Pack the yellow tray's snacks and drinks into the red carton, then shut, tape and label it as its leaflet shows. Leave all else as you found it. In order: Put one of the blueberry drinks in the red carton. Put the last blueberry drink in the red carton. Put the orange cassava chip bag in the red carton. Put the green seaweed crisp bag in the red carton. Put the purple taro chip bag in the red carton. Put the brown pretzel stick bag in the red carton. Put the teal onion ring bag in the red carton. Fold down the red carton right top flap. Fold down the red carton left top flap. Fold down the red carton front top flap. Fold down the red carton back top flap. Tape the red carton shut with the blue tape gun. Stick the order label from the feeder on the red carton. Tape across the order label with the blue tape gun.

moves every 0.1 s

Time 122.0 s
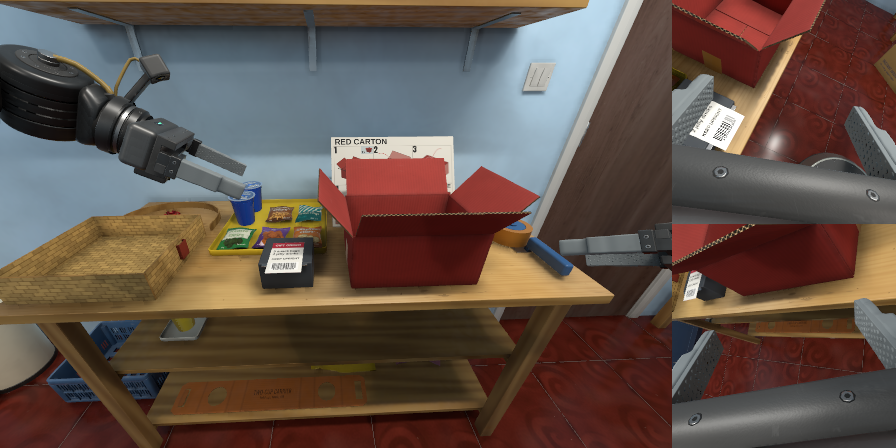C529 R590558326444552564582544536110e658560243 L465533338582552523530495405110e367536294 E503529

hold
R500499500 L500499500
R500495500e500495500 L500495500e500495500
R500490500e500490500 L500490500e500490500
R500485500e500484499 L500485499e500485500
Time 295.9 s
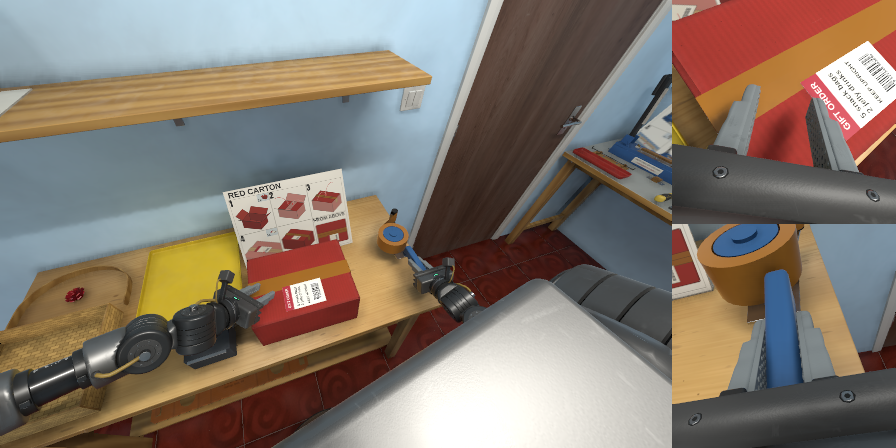C548 R566683370471536589595500531022e603634252 L451661330538562569588500452039e372600249 E472548

hold
R500498500502500501500
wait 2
R497484497495497501500e513492501
R493469493488493500500e530481506
R490460491485492499500
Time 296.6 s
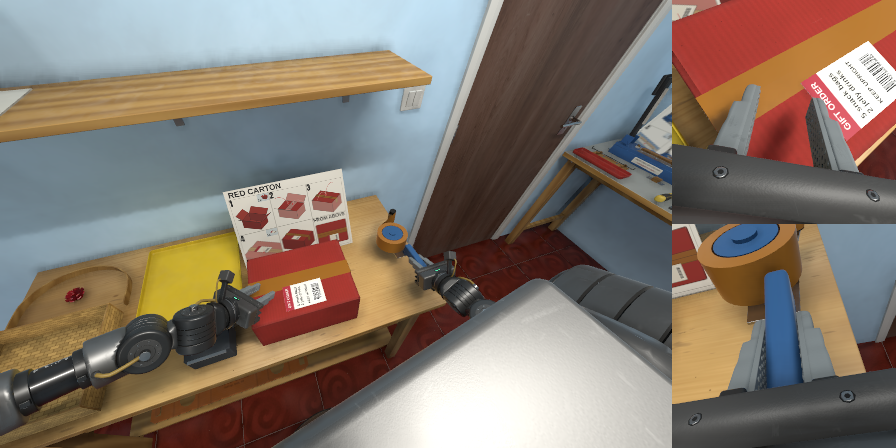C548 R565677369468545583594502535022e609630253 L451661330538562569588500452039e372600249 E472548

R489460490485492500500
R489459490485492500500
R490460490485491500500
R489461490485491500500
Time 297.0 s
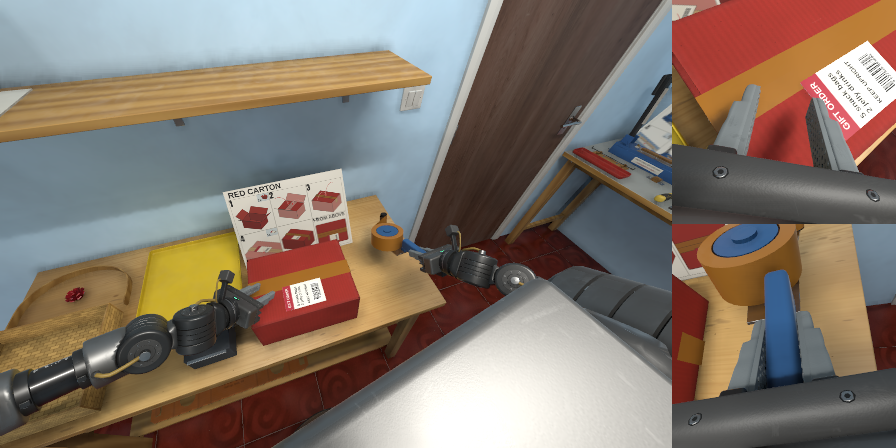C548 R561662365460564566589510544022e626615267 L451661330538562569588500452039e372600249 E472548

R489461491484492500500
R488462491483493500500
R488464493483493500500
R487465494483493501500
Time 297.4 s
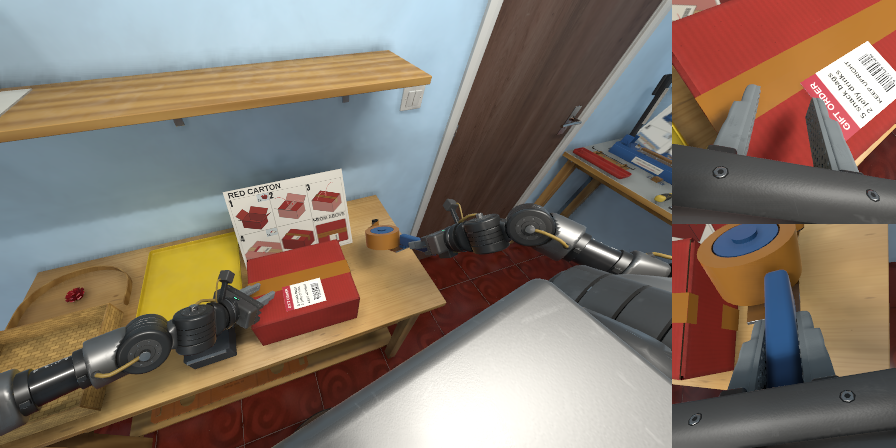C548 R556647361455578543584520550022e636590292 L451661330538562569588500452039e372600249 E472548

R487466495483493501500e497450548
R487469496485495502500e493458539
R488473497486496502500e490475530
R489476498487497503500e486494524
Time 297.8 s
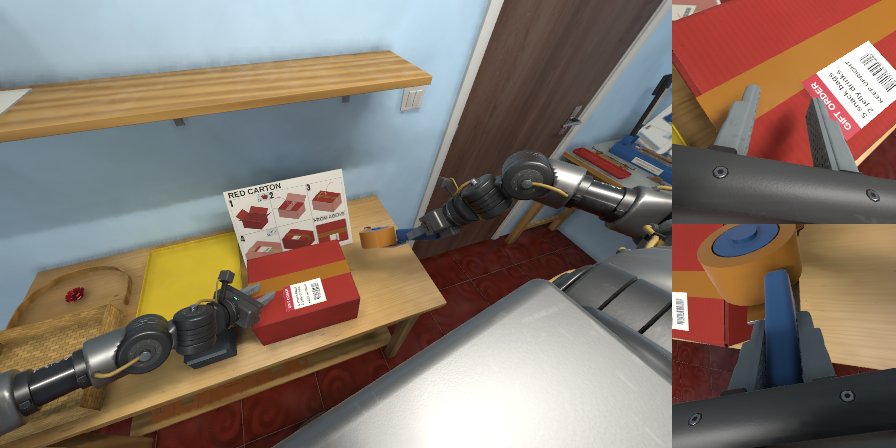C548 R552636359453586520580532551022e634573309 L451661330538562569588500452039e372600249 E472548

R487476500487497503500
R486477501486497503500
R484477502485496504500
R483478503485496504500e477498529
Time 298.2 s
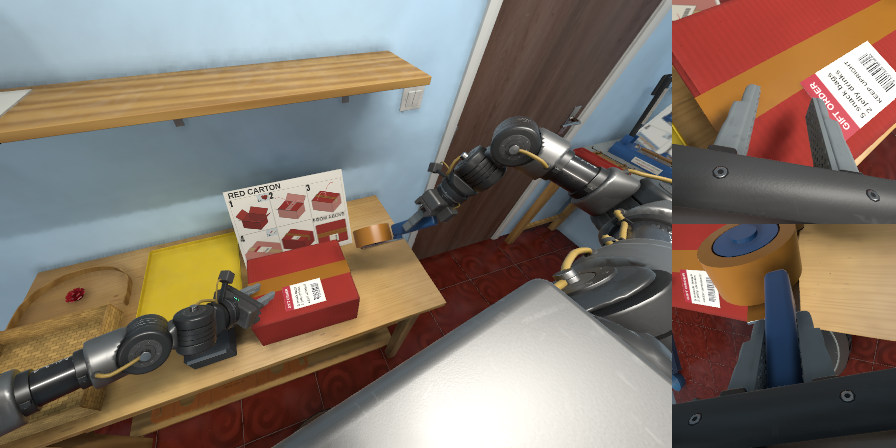C548 R547627359450587499576544547022e625577320 L451661330538562569588500452039e372600249 E472548

R482478502485496504500e481482528 L500503500
R484478502485497504500e484472526 L500508500
R485478502485498504500e484470524 L500512499
R485479503484498504500e481470525 L500515499
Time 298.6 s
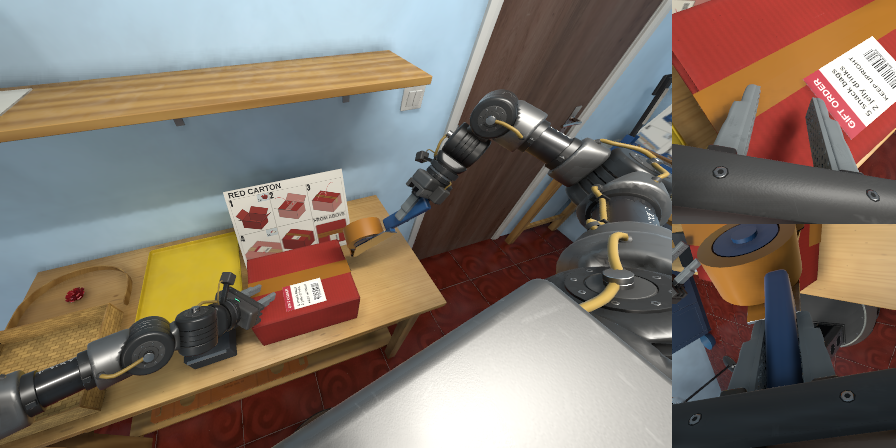C548 R541619359448582476572557540022e617568331 L451664331538562569588500452039e373601248 E472548

R483483504483497504500e476474524 L500514500
R483494506482498505500e471483525 L500513500
R483507507483499505500e469492523 L500509500
R486521507486499504500e470498520 L499509499
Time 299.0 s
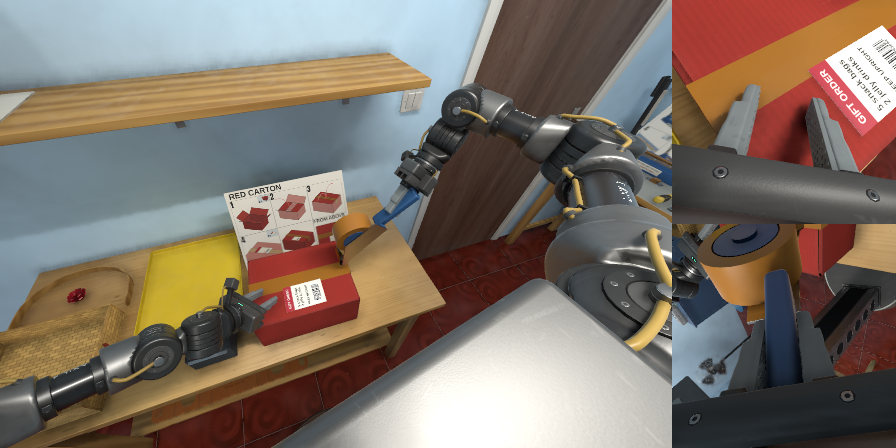C548 R534618361445570455567569526022e605562341 L451670331538561569588500452039e375605248 E472548

R490528506490499503500e474502517 L500511498
R496526504494500503500e485504509
R503520504497500504500e494501503
R518516506498500506500e499498501
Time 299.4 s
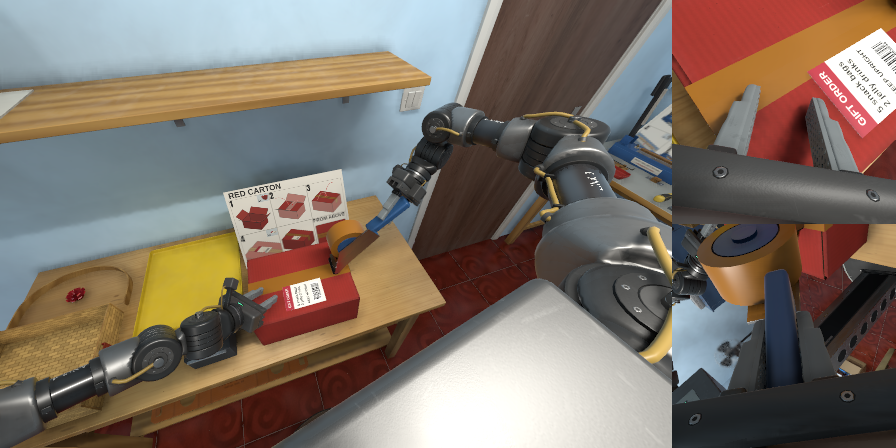C548 R532627363441561447563576519022e598562346 L451669332538560571588500452039e375605248 E472548

R531516510498500506500e495493503
R537515512498500506500e490490506
R538514513499500506500e483493509
R539515514498500506500e476500510 L497511498
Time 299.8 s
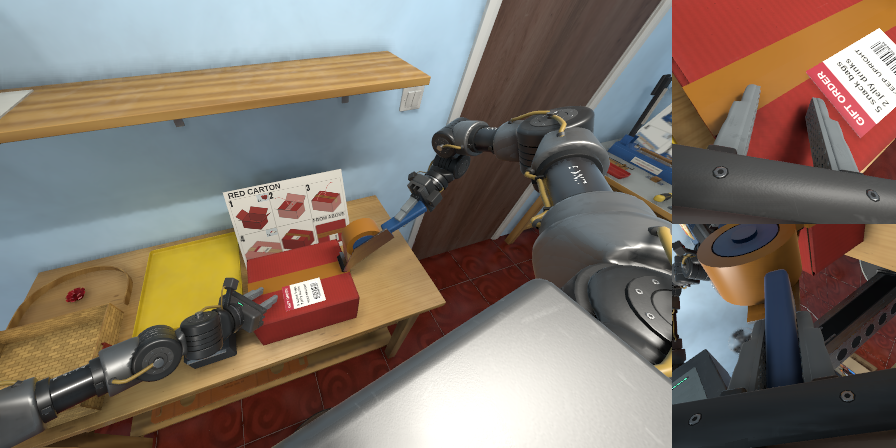C548 R545632367433550445551584515022e593560349 L451669332538560571588500452039e374605248 E472548

R537517513498500507500e478511508
R530520511498500509500e488525502
R521523506498499509500e496532497
R510523502498499506500e498531495
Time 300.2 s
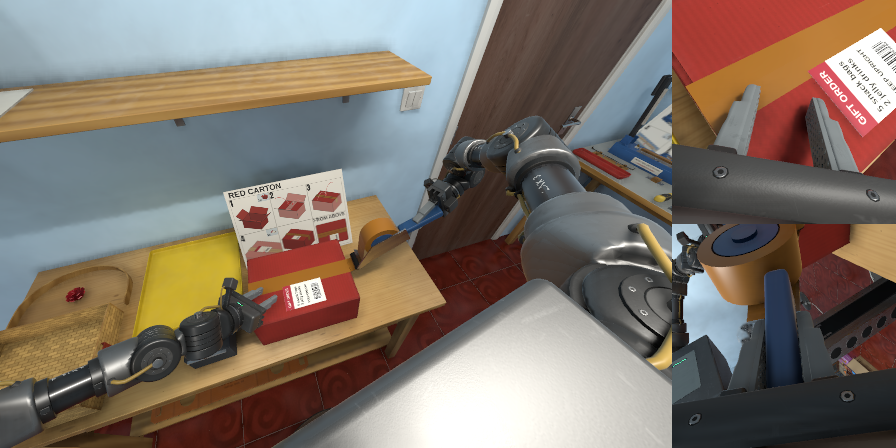C548 R559640371429542444542590513022e587568350 L451668332538559571588500452039e374605248 E472548

R498518499498500504500e501519496
R485509496e505506497
R481502495e505499498
R486498497e502498500
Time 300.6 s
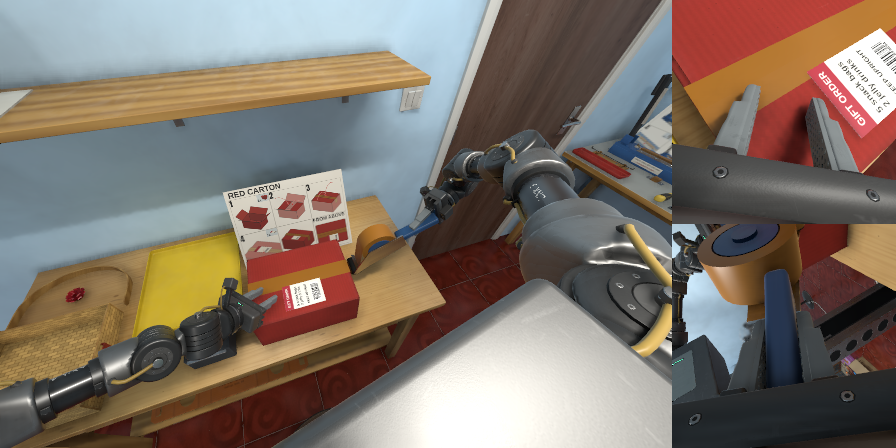C548 R555645370428540443540591512022e588571349 L451668331538560571588500452039e374605248 E472548

Re501500500
R498499501499500503500
hold
hold
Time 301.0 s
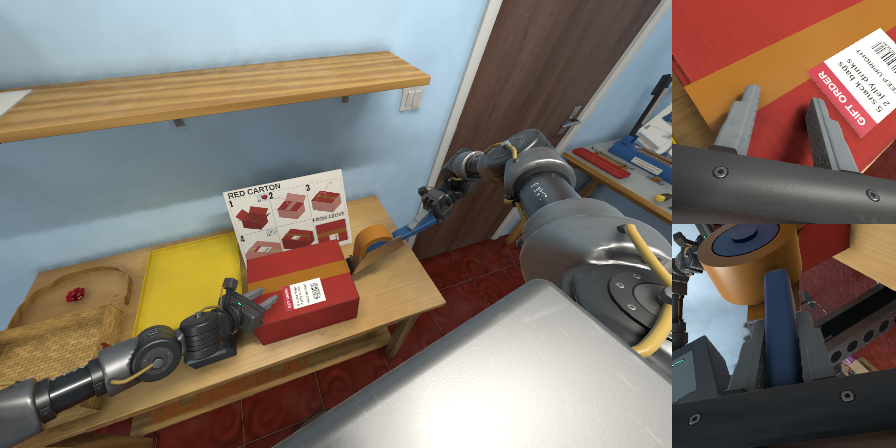C548 R555645370428540443540591512022e588571349 L451668331538560571588500452039e374605248 E472548

hold
hold
R495499499
R493500499
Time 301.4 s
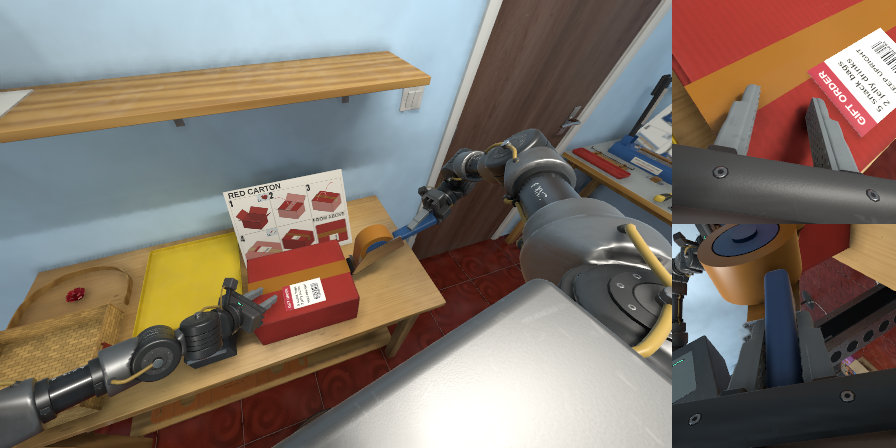C548 R555645370428540443540591513022e588571349 L451668332538560571588500452039e374605248 E472548

R492505499
R492509499
R492511498499500502500
R491511498
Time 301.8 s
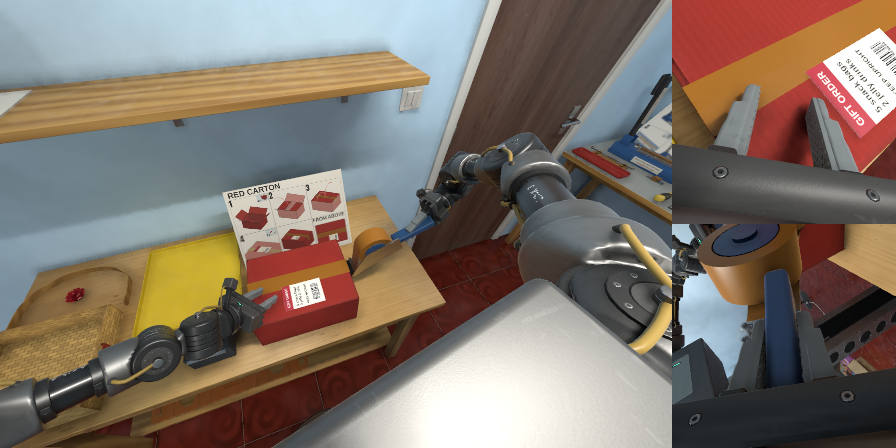C548 R554648370429541443542590513022e587573349 L451668331538560571588500452039e374605248 E472548

R491510498499500502500
R491508498500501502500
R492504498
R493501499
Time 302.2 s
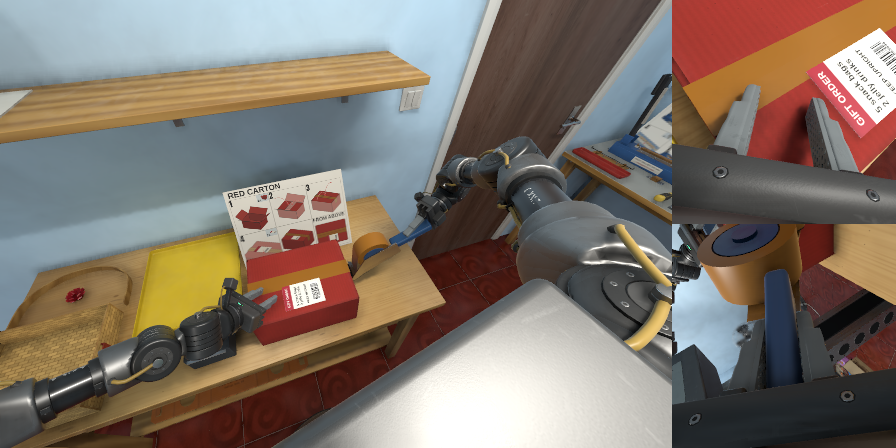C548 R553652370430544444544589514022e586575349 L451668331538560571588500452039e374605248 E472548

hold
hold
hold
R486488498501501496500
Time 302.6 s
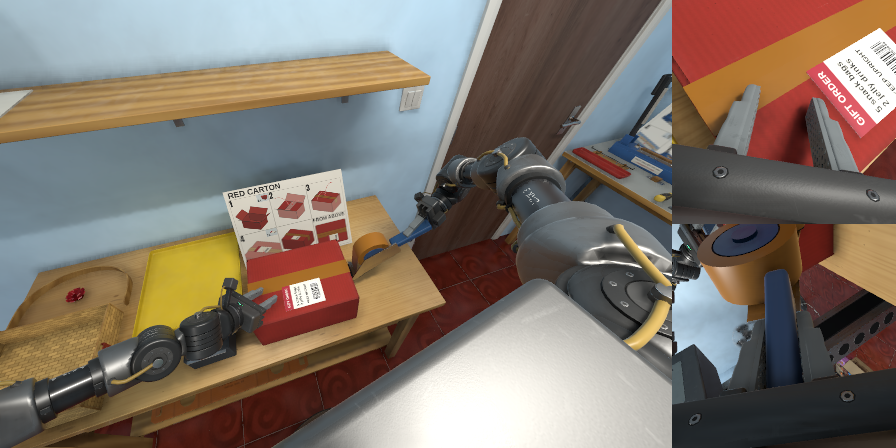C548 R553652369430544444545588514022e585575349 L451668331538560571588500452039e374605248 E472548

R480477495503501489500
R476469494504500486500
R477471493504500486500
R477472494504500485500
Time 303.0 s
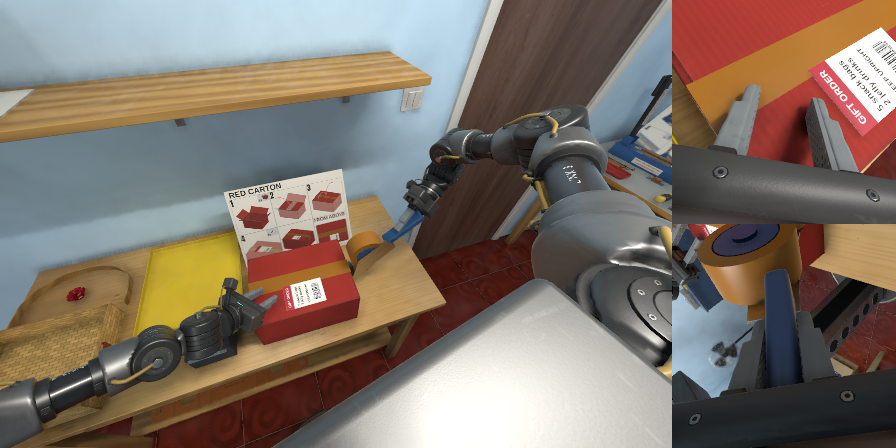C548 R545641367444565448566573520022e594560349 L451668332538560571588500452039e375605248 E472548

R477475494504501485500
R478481495503501489500
R480488496501500494500
R485493497500500498500
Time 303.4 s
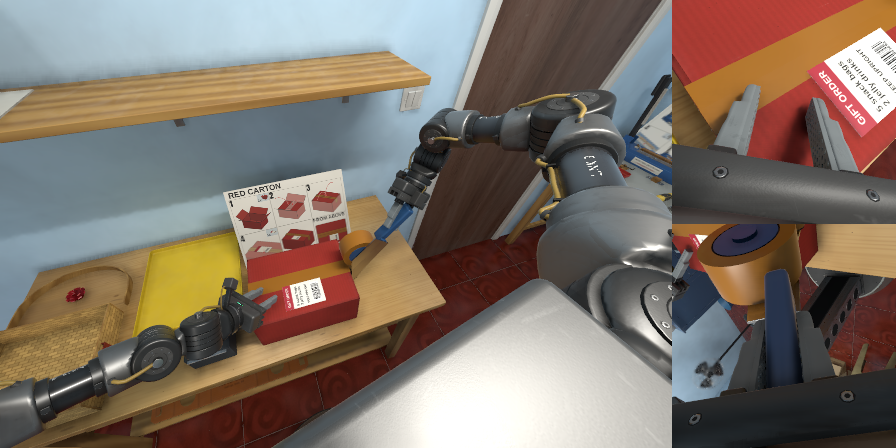C548 R537635365456576452577560523022e596553348 L451668332538560571588500452039e374605248 E472548

R490496498
R494498499499500503500
R495499500
hold
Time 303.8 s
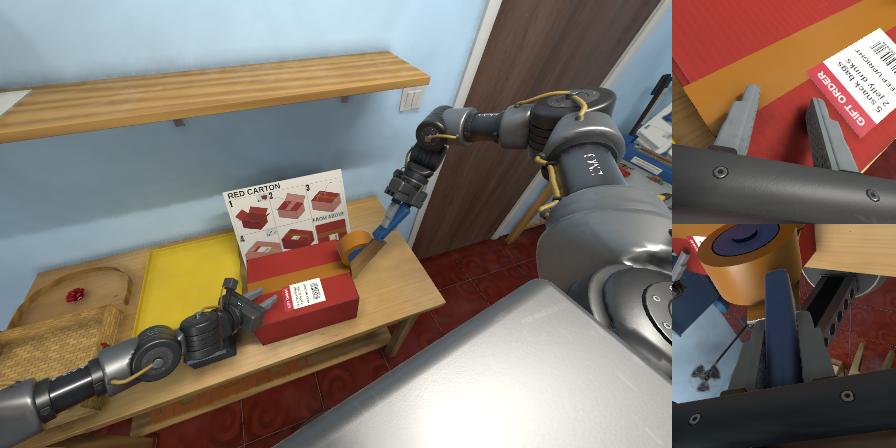C548 R535635364457577452578558523022e595552348 L451668331538560571588500452039e374605248 E472548

hold
hold
R516503502501501506500
R534507503505502507500
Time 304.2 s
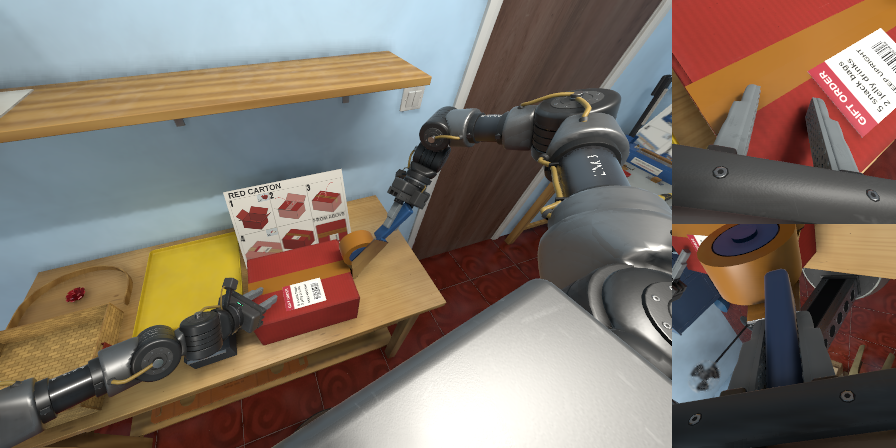C548 R540635365454576454576560524022e597552347 L451668332538559571588500452039e375605248 E472548

R540509499510504505500
R529508494515505502500 L500508497497501502503
R518506491518506501500 L496492495
R512506491519506501500 L489474492498500501509
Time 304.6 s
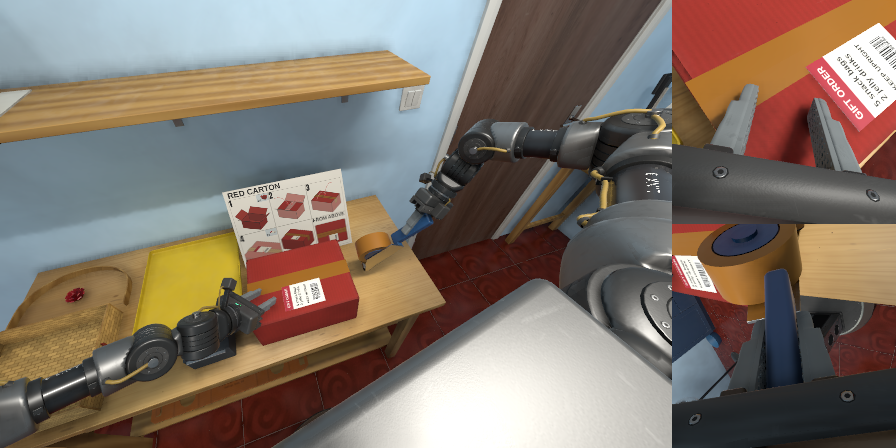C548 R550639362451584476578554531022e616554334 L450666330538561569588500452049e373604247 E472548

R510506491518505501500 L481464490e477474492
R511508491518505501500 L475470483501500500510e474475483
R512511492519506501500 L473476480
R511514492519506501500 L473478480501500499510
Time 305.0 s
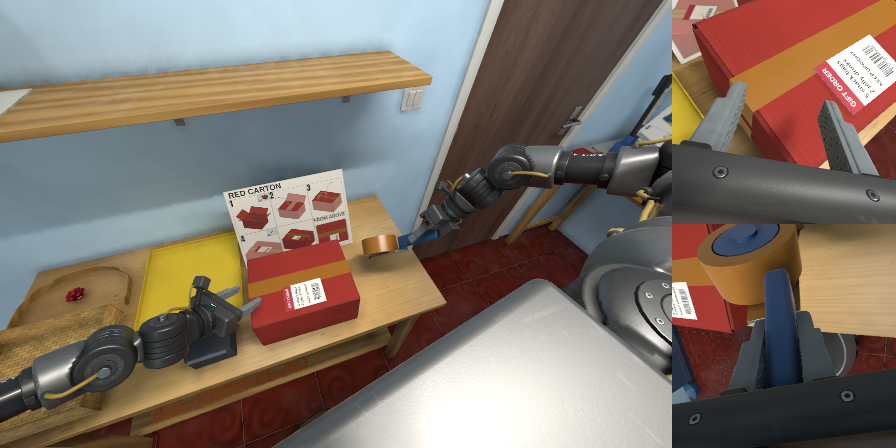C548 R555644359451587504582544537022e630556320 L441654323538561570588500452068e364594241 E472548

R510517493518505501500 L473478481501500499500
R509520495518505501500 L472479482502500499510
R508522498519505500500 L471479482
R508524499519505500500 L471479481501500499509
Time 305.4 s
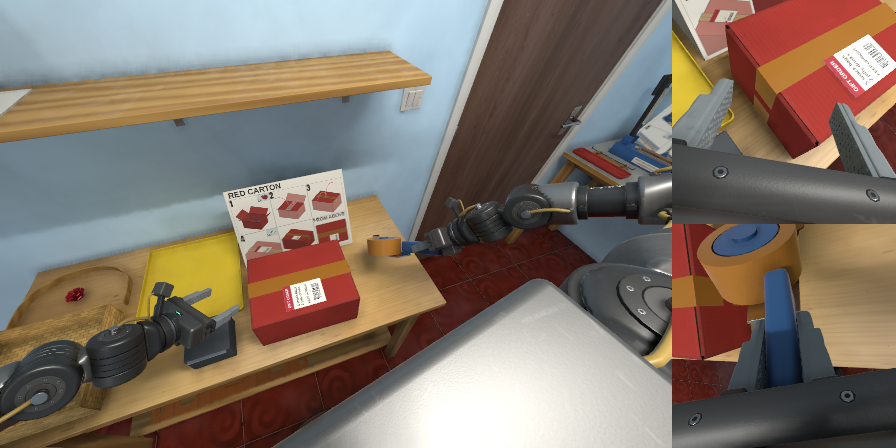C548 R559652358453582531585533541022e636557311 L429645316539559571588500452087e355587229 E472548

R508525500519505500500 L472479481501500499500
R508528502519505500500 L475481482
R507530504520506499500e484525519 L483487489
R507532507519505499500e480536521
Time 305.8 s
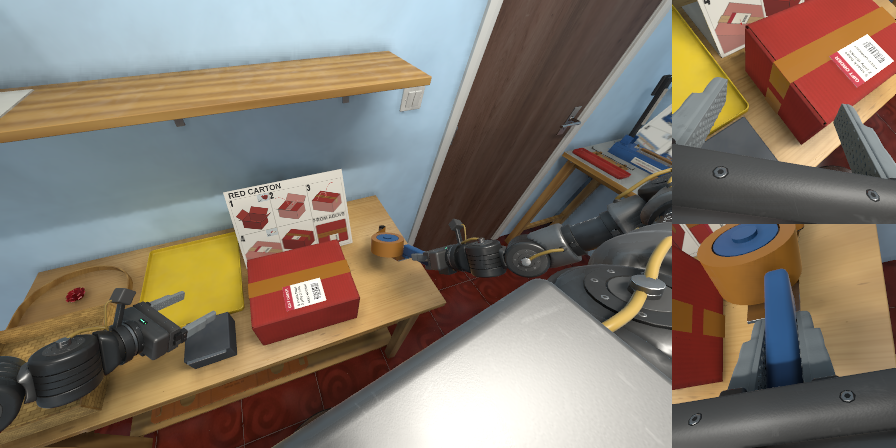C548 R562663360458571557589521540022e633563315 L421639310539558572588500452090e350580218 E472548

R507534509519505499500e477549517
R507535512520505500500e474558512
R506536513520506500500 L501500500501500500500
R505536514520506499500
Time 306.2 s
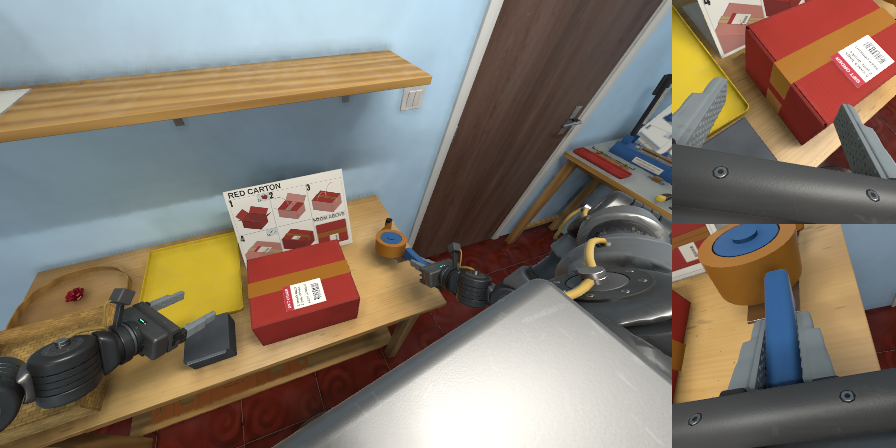C548 R565677365464553577593510536022e622584320 L421639310539558572588500452090e349580217 E472548

R503536515520505499500
R502536515519504499500e466566482 L499500499
R501533510514503500500e472553479
R501529504508502500500
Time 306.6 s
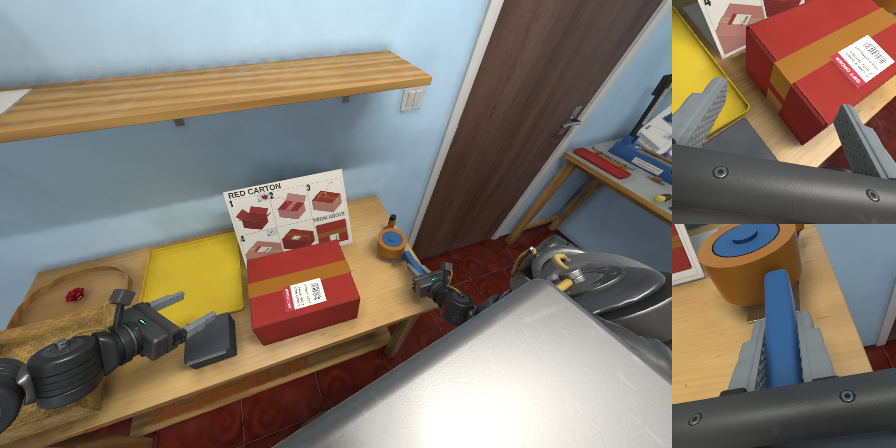C548 R567692370470536588595501531022e610608315 L421639310539557572588500452090e350580217 E472548

R499527500
R498524500502500499528
R498515499
hold
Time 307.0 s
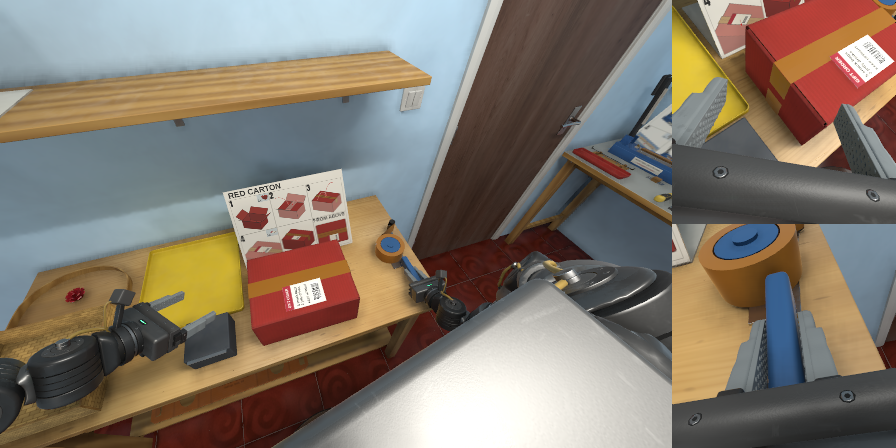C548 R566699371471535589595500531032e604617311 L421639310539557572588500452090e350580217 E472548

hold
hold
hold
hold
hold
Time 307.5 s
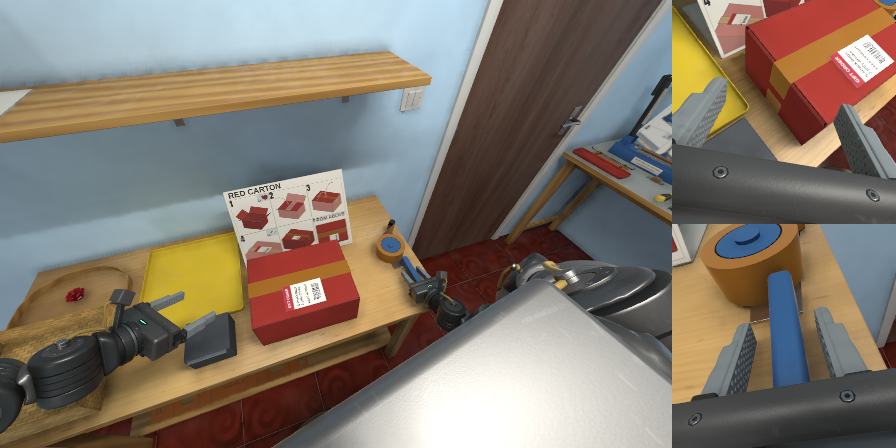C548 R566700370471535589595500531050e604618311 L421639310539557572588500452090e350580217 E472548

R500500500
R500497500
R500481499500499500500
R499463498499497500509e526470509
R496455495498493498500e533459511
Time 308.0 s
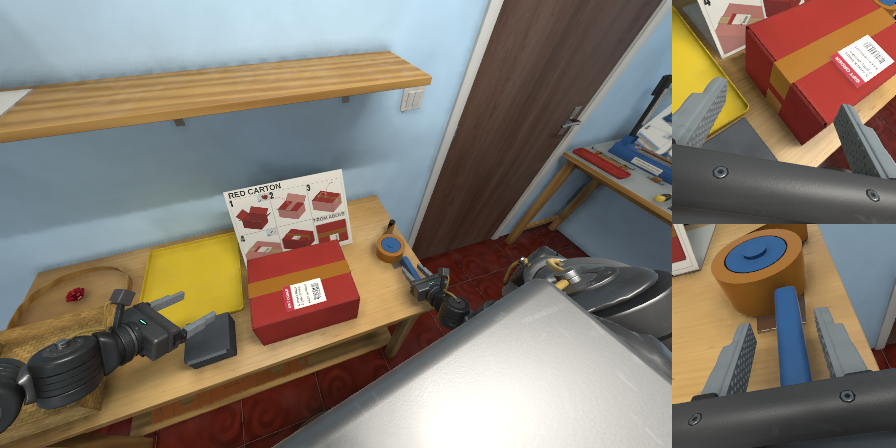C548 R566693370470535588595500533050e608612313 L421639310539557572588500452090e350580217 E472548

R491457490496488497517
R490463487495484497500
R490466486495483497509
R490469486494483496500
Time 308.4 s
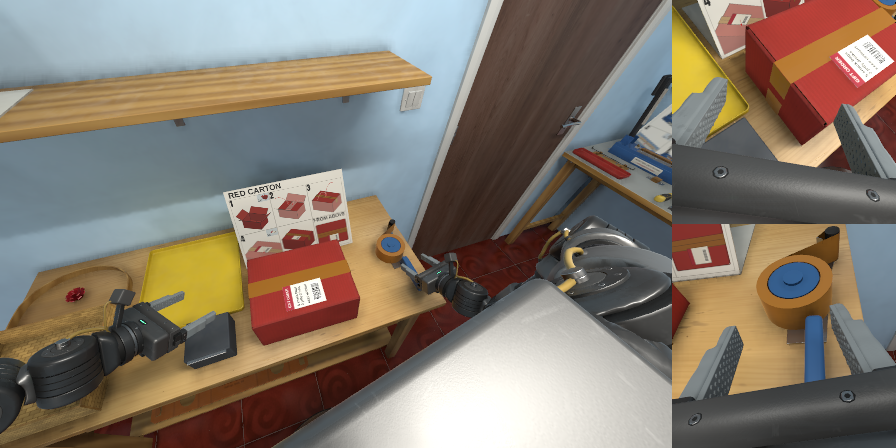C548 R562677365456542579587498550075e620594317 L421639310539557572588500452090e350580217 E472548

R490468485494483496508
R490468485494483497500
R490468484494483497508
R490468484494483496500
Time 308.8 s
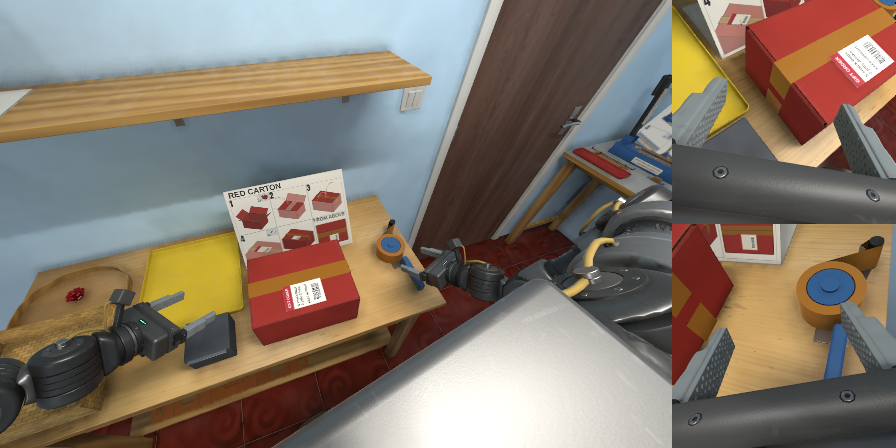C548 R558664359442551564573499568091e629575316 L421639310539557572588500452090e350580217 E472548

R491470485494484496500
R495481490496490498500
hold
hold
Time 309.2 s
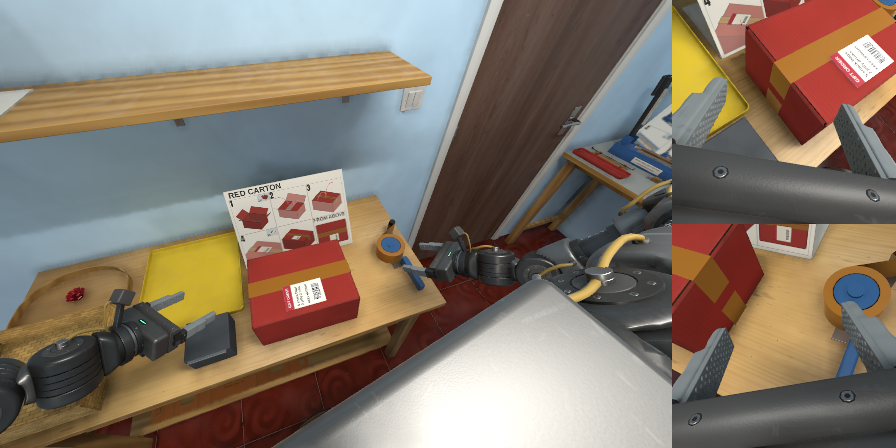C548 R556656355436556552563500578091e634565312 L421639310539557572588500452090e350580218 E472548

R500500500500499500500
R500500500
hold
hold
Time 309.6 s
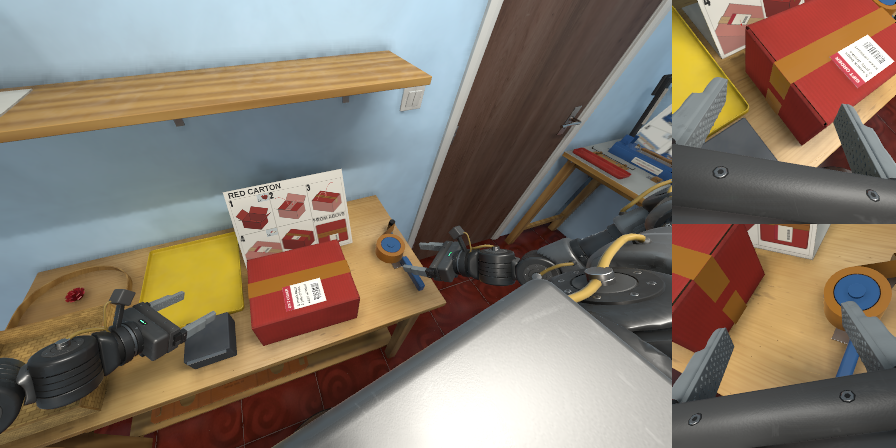C548 R556656355435556552562500578091e634565312 L421639310539557572588500452090e350580217 E472548

hold
hold
hold
hold
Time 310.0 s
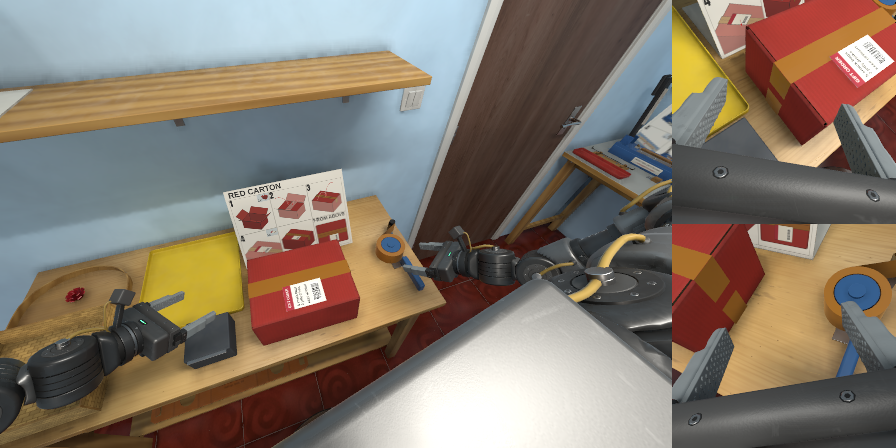C548 R556656355435556552562500578091e634565312 L421639310539557572588500452090e350580217 E472548

hold
hold
hold
hold
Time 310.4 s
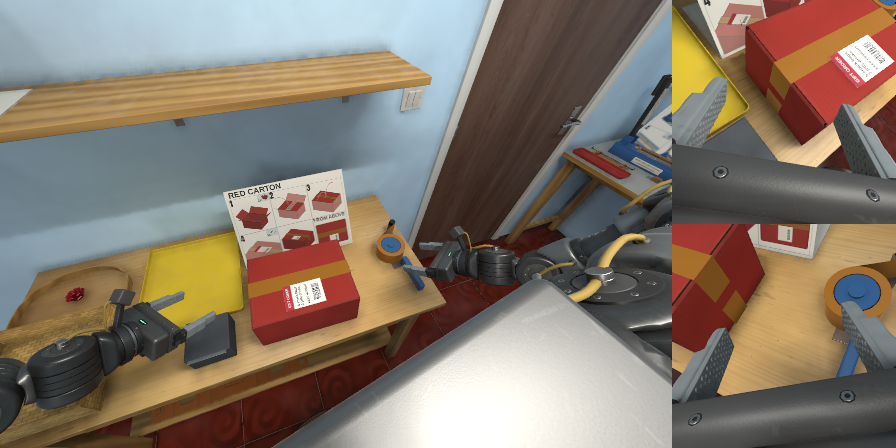C548 R556656355435556552562500578091e634565312 L421639310539557572588500452090e350580217 E472548

done
